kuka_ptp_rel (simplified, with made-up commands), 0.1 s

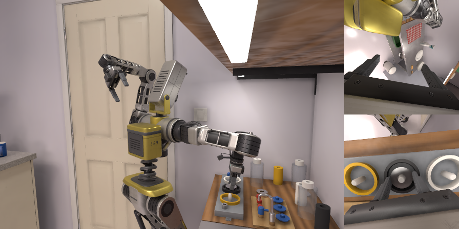R joints 92 92 -114 132 -95 73 -90, 253 -323 58, -10 14 -99, 78 62 1, 54. L joints 166 -8 -3 94 131 -98 -9, -171 33 558, 2 -64 -76, -1 -77 64, 110. Torso joints 403. Base. Camera -757 -964 586, 67 73 -12, 73 -68 -2

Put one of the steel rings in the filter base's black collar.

R: PTP_REL {A1 -0.03, A2 -0.05, A3 -0.02, A4 -0.05, A5 -0.03, A6 -0.05, A7 0.01}
R: GRIP(69.3)
